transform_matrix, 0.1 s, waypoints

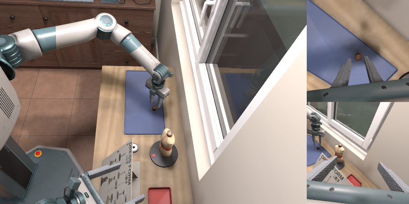R 629 -190 401, 71 55 -43, 67 -72 17, 128. L 698 368 66, 0 0 -100, 81 -59 0, 40. Base. Camera 666 -423 1189, 2 58 -81, 99 9 8
right matrix: 0.213 0.667 0.714 0.629 0.409 -0.724 0.555 -0.190 0.887 0.174 -0.427 0.401; gripper: 0.128
left matrix: 0.588 0.809 0.003 0.698 0.809 -0.588 -0.004 0.368 -0.002 0.005 -1.000 0.066; gripper: 0.040
base: 0.000 0.000 0.000

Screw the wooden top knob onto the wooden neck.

right matrix: 0.213 0.671 0.710 0.629 0.407 -0.721 0.560 -0.191 0.888 0.169 -0.427 0.400
left matrix: 0.594 0.804 0.004 0.699 0.804 -0.594 0.002 0.367 0.004 0.001 -1.000 0.024
